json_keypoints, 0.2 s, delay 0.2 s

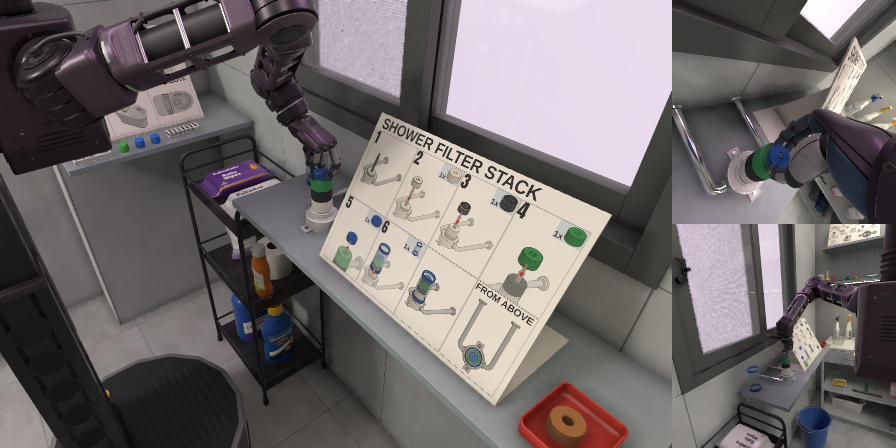R 460 -211 131, 0 1 -100, 41 -91 -1, 23, tips 12 21 104, 20 56 106, 4 56 105, -9 35 47, -18 35 42. Base. Camera -23 -885 587, 50 65 -58, 79 -61 -1
{"arm": {"points": [460.2, -212.6, 251.4, 451.8, -191.8, 131.6, 469.2, -231.0, 131.2], "thumb": [12.0, 20.6, 103.9], "index": [20.2, 55.8, 105.9], "middle": [4.4, 56.3, 104.9], "ring": [-8.8, 35.2, 47.2], "little": [-18.2, 35.2, 42.4]}, "base": [0.0, 0.0, 0.000]}

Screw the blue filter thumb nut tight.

{"arm": {"points": [459.9, -211.4, 251.8, 462.3, -197.5, 131.8, 457.5, -225.2, 131.8], "thumb": [13.9, 33.0, 101.1], "index": [18.5, 45.9, 103.1], "middle": [4.6, 50.4, 103.1], "ring": [-8.9, 35.4, 47.2], "little": [-17.9, 35.3, 42.2]}, "base": [0.0, -0.1, 0.000]}
